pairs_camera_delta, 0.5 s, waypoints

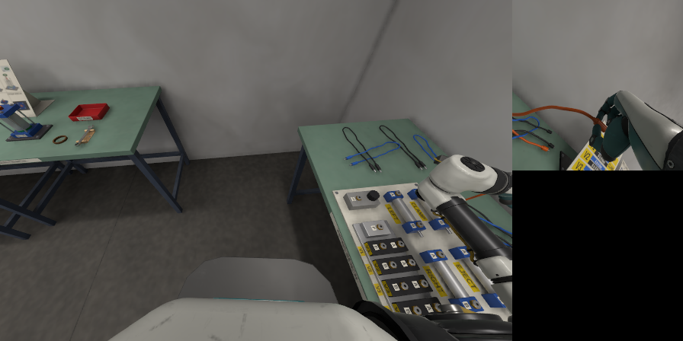R 685 87 424, 65 72 22, 73 -52 -45, 1, tips 18 35 106, 19 57 108, 6 45 63, -10 43 56, -22 42 51. Base. Head 2 52. Camera 644, 0 -61 -79

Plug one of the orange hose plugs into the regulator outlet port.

position x=-64 y=-104 z=-51 rotation rx=+19.7 ry=+4.4 rz=-16.3 grip=-1 thumb thumb_x=+2 thumb_y=+20 thumb_z=-12 index index_x=+5 index_y=-21 index_z=-17 middle middle_x=+0 middle_y=+0 middle_z=+0 ring ring_x=+0 ring_y=+0 ring_z=+0 little little_x=+1 little_y=-1 little_z=+0 | base forward=+0 left=+0 turn_left=+0.0
